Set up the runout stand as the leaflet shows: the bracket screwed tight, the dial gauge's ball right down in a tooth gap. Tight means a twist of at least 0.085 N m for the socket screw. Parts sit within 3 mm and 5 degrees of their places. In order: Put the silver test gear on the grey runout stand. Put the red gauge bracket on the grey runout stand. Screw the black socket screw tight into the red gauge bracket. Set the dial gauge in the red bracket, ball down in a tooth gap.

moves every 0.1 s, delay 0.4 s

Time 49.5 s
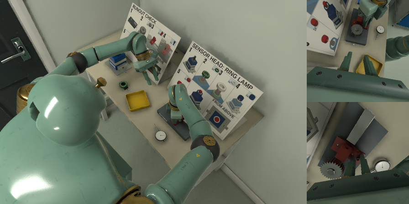C555 R531733388501600499506499400016e546662319 L504708429536582456423500437035e419668422

R500500499499445500500
R500500499499444500500
R500500499500444500500
R499500499500444500500
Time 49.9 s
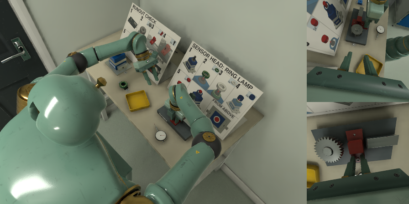C555 R531733388500600499577499436016e546658320 L504708429536582456423500437035e419668422

R500500499499444500500e499498501
R500500499499444500500
R500500500499445500500
R500500500499444500500
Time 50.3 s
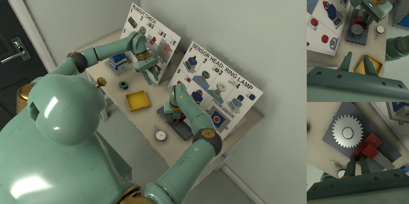C555 R531733388500600500597500524016e546654322 L504708429536582456423500437035e419668422

R500500499500444500500
R500500499500444500500
R501500499499445500500
R501500500499444500500
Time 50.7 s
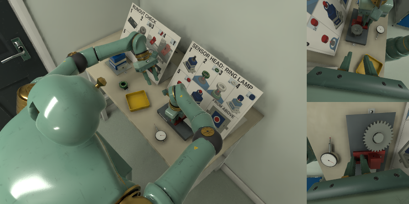C555 R531733388501600499549500587016e546653322 L504708429536582456423500437035e419668421

R500500500499448500500
R499500499499467500500
R499500499500488500500
hold
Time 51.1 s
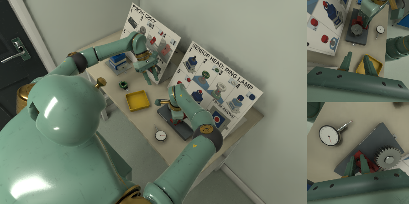C555 R531733388501600499470501595016e545650323 L504708429536582456423500437035e419668421

R499500499500500500484
hold
hold
hold
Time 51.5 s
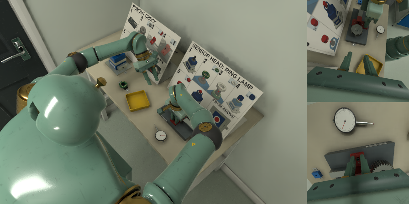C555 R531733388501600500435501576016e545649323 L504708429536582456422500437035e419668421

R499500499500504500500
R499500499500523500500
R499500499500544500500
R499500499500554500500
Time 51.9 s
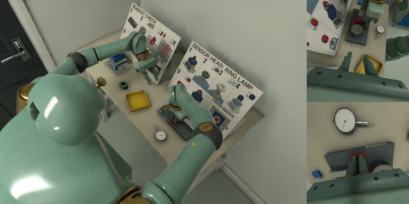C555 R531733388501600500435501576009e545649323 L504708429536582456423500437035e419668421

R499500500501556500500
R499500500501557500500
R499500500501556500500
R499500500501556500500e502509497
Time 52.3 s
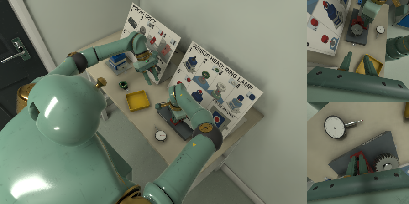C555 R531733388500600499481501598009e545650323 L504708429536582456423500437035e419668421

R499500500501556500500
R499500500501557500500
R499500500501556500500
R499500500501556500500
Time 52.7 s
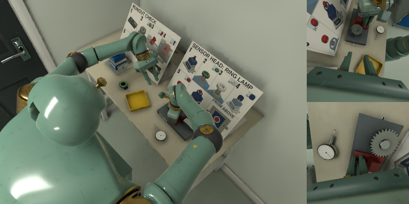C555 R531733388500600499559501580009e546653322 L504708429536582456422500437035e419668421

R499500500500556500500
R499500500500556500500
R499500500501556500500
R499500500501555499500
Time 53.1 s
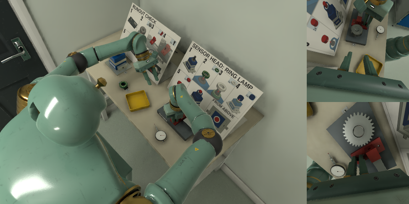C555 R531733388500600499598500521009e546655321 L504708429536582456422500437035e419668422

R499500500500556500500
R499500500500556500500
R499500500501556500500e499512497
R499500500501555500500
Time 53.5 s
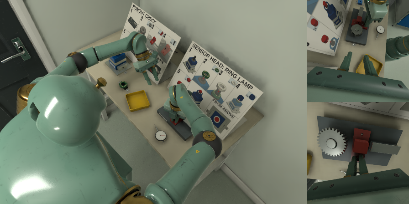C555 R531733387500600499575499434009e546658320 L504708429536582456423500437035e419668422

R499500500501556500500
R499500500501556500500
R499500500501556500500
R499500500501556500500
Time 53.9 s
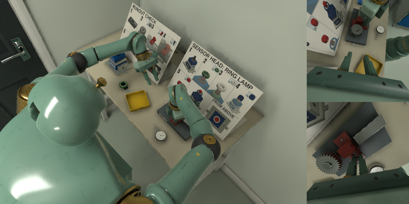C555 R531733387500600499503499400009e546662319 L504708429536582456423500437035e419668422

R499500500501556500500
R499500500501556500500
R499500500500552500500
R499500500500533501500
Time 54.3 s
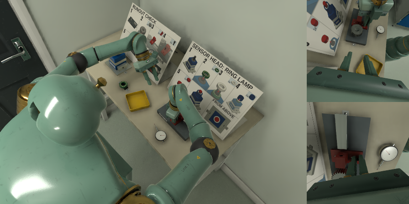C555 R531733388501600499428500430009e545666318 L504708429536582456423500437035e419668422

R499500500501513501500
hold
R499500500500500500500
hold
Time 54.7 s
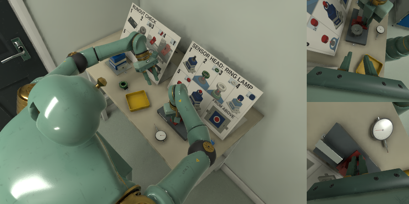C555 R531733388501600499401501489009e544669318 L504708429536582456422500437035e419668421

hold
R499500500500499500514
R499500500500499500508
hold
hold
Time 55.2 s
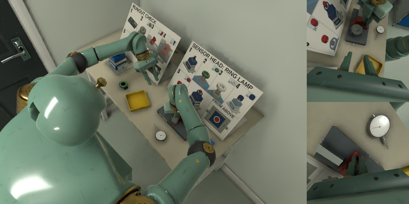C555 R531733388500600499400500494009e544670318 L504708429536582456422500437035e419668421

R500499499500496500500
R500499499500479500500
R500500500500459500500
R500500500500449500500
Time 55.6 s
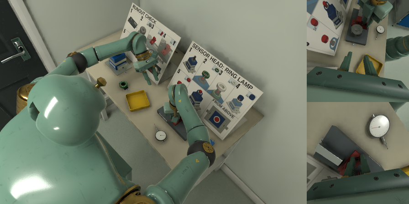C555 R531733388500600499400500493017e544670318 L504708429536582456423500437035e419668421

R500500499500447500500
R500500499500448500500
R500500499499448500500
R500500500499447500500
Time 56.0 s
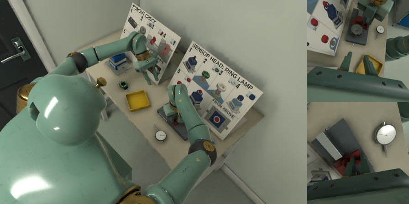C555 R531733388500600499411500455017e544668318 L504708429536582456423500437035e419668421

R500500500500447500500e501495501
R500500499500447500500
R500500499500447500500
R500500500500447500500
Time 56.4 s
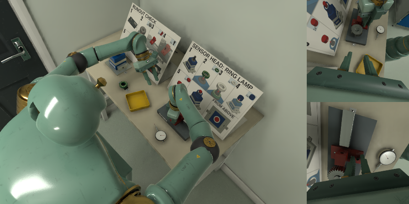C555 R531733388500600499468499405017e546664319 L504708429536582456423500437035e419668421

R499500499500447500500
R500500499499447500500
R500500499499448500500
R500500499500448500500
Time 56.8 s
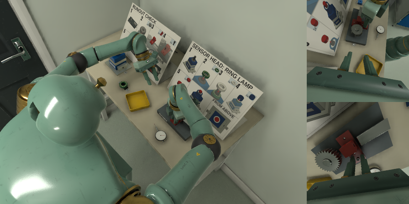C555 R531733388500600500553500415017e546660320 L504708429536582456423500437035e419668421

R499500499500447500500
R500500499500447500500
R500500499499447500500
R500500499499447500500
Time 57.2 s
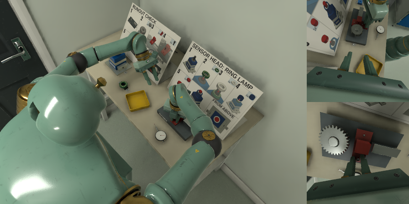C555 R531733388500600499594500467017e546657321 L504708429536582456423500437035e419668421

R500500499500447500500
R500500499500447500500
R501500500500448500500
R500500500499447500500
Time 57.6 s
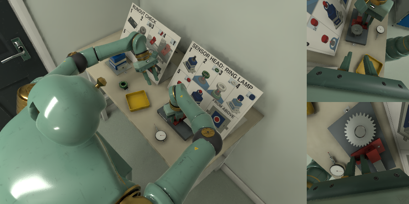C555 R531733388500600499590500543017e546654322 L504708429536582456423500437035e419668421

R500500500499447500500
R500500499499447500500
R500500499500447500500
R499500499500447500500
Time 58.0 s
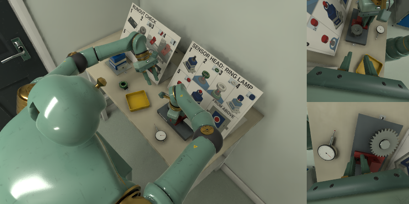C555 R531733388500600499525500597017e546651323 L504708429536582456423500437035e419668421

R499500499499451500500
R499500500499469500500
R499500500500488500500
R500500499
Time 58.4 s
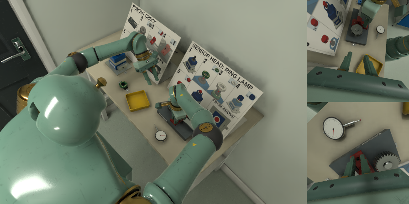C555 R531733388500600500458500591017e545650323 L504708429536582456422500437035e419668421

R500500499500500500484
hold
hold
hold
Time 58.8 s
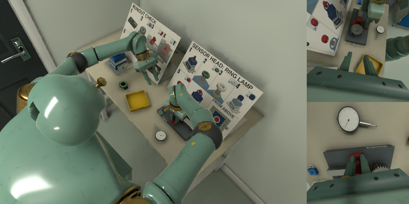C555 R531733388500600500427500569017e545649324 L504708429536582456423500437035e419668422

R500500499500504500500
R500500499500522500500e501505499
R500500500500541500500
R499500500500551500500
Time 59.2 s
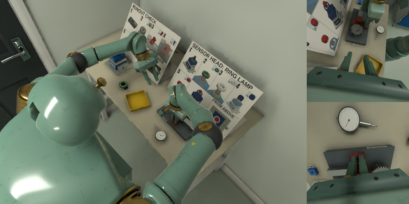C555 R531733388500600500427500569009e545649324 L504708429536582456423500437035e419668422

R499500500500553500500
R499500500501553500500
R500500500501553499500
R500500500501552499500
